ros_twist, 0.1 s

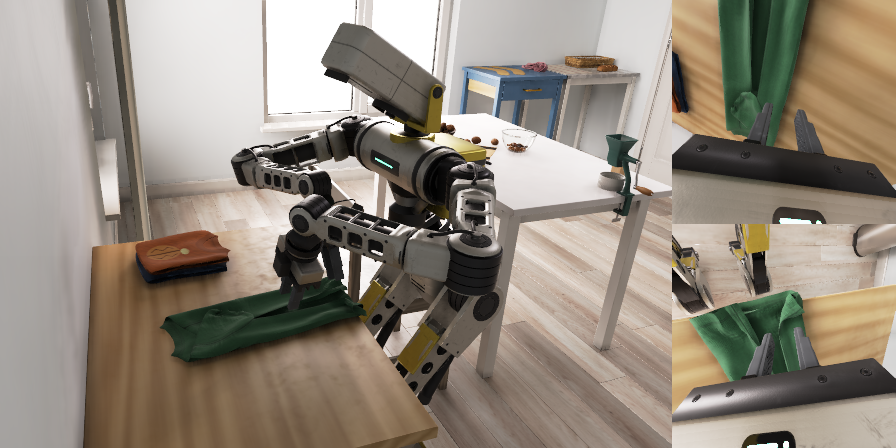R 254 46 81, -7 41 -91, 1 91 41, 29. L 411 147 119, 6 -32 -95, 0 95 -32, 32. Base. Camera 803 1041 710, -44 -80 -41, -88 47 3

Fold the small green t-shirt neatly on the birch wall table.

right_twist: {linear: {x: 0.000, y: 0.000, z: 0.000}, angular: {x: 0.00, y: 0.00, z: 0.00}}
right_gripper: {position: 0.029}
left_twist: {linear: {x: -0.070, y: 0.112, z: -0.020}, angular: {x: -0.10, y: 0.09, z: 0.01}}
left_gripper: {position: 0.032}
cmd_vel: {linear: {x: 0.000, y: 0.000}, angular: {z: 0.00}}
